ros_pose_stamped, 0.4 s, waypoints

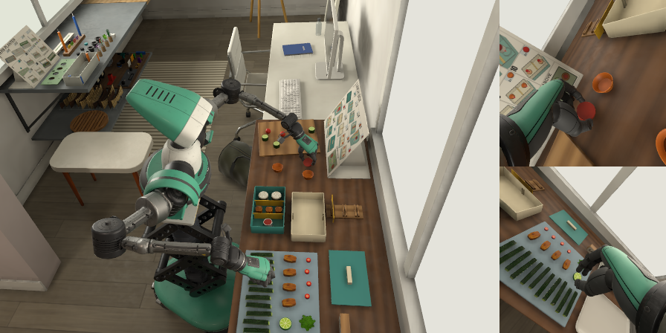R 371 -457 1056, 0 0 -100, 98 17 0, 13, tips 15 33 125, 24 61 125, 6 61 125, -10 40 66, -21 39 59. L 537 276 891, 4 6 -100, -85 52 0, 24, tips 15 -20 124, 15 -72 125, 6 -45 62, -10 -42 56, -22 -42 51. Base. Camera 486 -1142 2214, -12 72 -69, 99 9 -7
right_pose: {position: {x: 0.3715, y: -0.4565, z: 1.0563}, orientation: {x: -0.642, y: -0.766, z: 0.003, w: 0.000}}
right_gripper: {position: 0.0127}
right_thumb: {thumb_x: 0.0150, thumb_y: 0.0332, thumb_z: 0.1248}
right_index: {index_x: 0.0236, index_y: 0.0606, index_z: 0.1255}
right_middle: {middle_x: 0.0062, middle_y: 0.0611, middle_z: 0.1253}
right_ring: {ring_x: -0.0096, ring_y: 0.0403, ring_z: 0.0656}
right_little: {little_x: -0.0214, little_y: 0.0394, little_z: 0.0592}
left_pose: {position: {x: 0.5374, y: 0.2759, z: 0.8911}, orientation: {x: -0.490, y: 0.871, z: 0.018, w: 0.033}}
left_gripper: {position: 0.0240}
left_thumb: {thumb_x: 0.0149, thumb_y: -0.0195, thumb_z: 0.1242}
left_index: {index_x: 0.0153, index_y: -0.0717, index_z: 0.1253}
left_middle: {middle_x: 0.0064, middle_y: -0.0452, middle_z: 0.0624}
left_ring: {ring_x: -0.0099, ring_y: -0.0424, ring_z: 0.0560}
left_little: {little_x: -0.0219, little_y: -0.0422, little_z: 0.0510}
base: {forward: 0.0000, left: 0.0000, turn_left: 0.000}

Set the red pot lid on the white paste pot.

right_pose: {position: {x: 0.3713, y: -0.4565, z: 1.0564}, orientation: {x: -0.642, y: -0.766, z: 0.003, w: 0.000}}
right_gripper: {position: 0.0130}
right_thumb: {thumb_x: 0.0150, thumb_y: 0.0330, thumb_z: 0.1249}
right_index: {index_x: 0.0236, index_y: 0.0605, index_z: 0.1255}
right_ring: {ring_x: -0.0096, ring_y: 0.0404, ring_z: 0.0653}
right_little: {little_x: -0.0212, little_y: 0.0394, little_z: 0.0593}
left_pose: {position: {x: 0.5389, y: 0.2781, z: 0.8888}, orientation: {x: -0.487, y: 0.865, z: -0.064, w: -0.106}}
left_gripper: {position: 0.0089}
left_thumb: {thumb_x: 0.0156, thumb_y: -0.0308, thumb_z: 0.1219}
left_index: {index_x: 0.0158, index_y: -0.0606, index_z: 0.1229}
left_middle: {middle_x: 0.0064, middle_y: -0.0453, middle_z: 0.0623}
left_ring: {ring_x: -0.0104, ring_y: -0.0419, ring_z: 0.0565}
left_little: {little_x: -0.0215, little_y: -0.0422, little_z: 0.0511}
base: {forward: -0.0001, left: -0.0001, turn_left: 0.000}
